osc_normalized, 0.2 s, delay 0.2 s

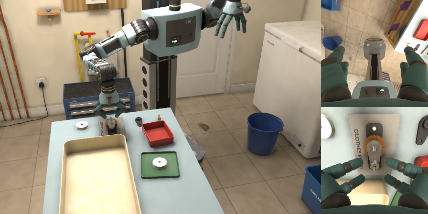R 332 -542 86, 0 0 -100, 37 93 0, 36, tips 19 -26 111, 19 26 111, -19 26 110, -19 -26 111. L 475 2 421, 0 0 -100, 0 -100 0, 112, tips 19 66 131, 19 -66 131, -19 -66 131, -19 66 131. Base. Camera 1460 -1008 859, -72 47 -52, 54 84 0

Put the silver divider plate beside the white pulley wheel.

[0.002, 0.003, -0.100, 0.000, 0.000, 0.000, 0.35, 0.000, 0.000, 0.000, 0.000, 0.000, 0.000, 0.000, 0.000, 0.000, 0.000, 0.000, 0.000, 0.000, 0.000, 0.000, 0.000, 0.000, 0.000, -1.00, 0.000, 0.000, 0.000, 0.000, 0.000, 0.000, 0.000, 0.000, 0.000, 0.000, 0.000, 0.000, 0.000, 0.000, 0.000]
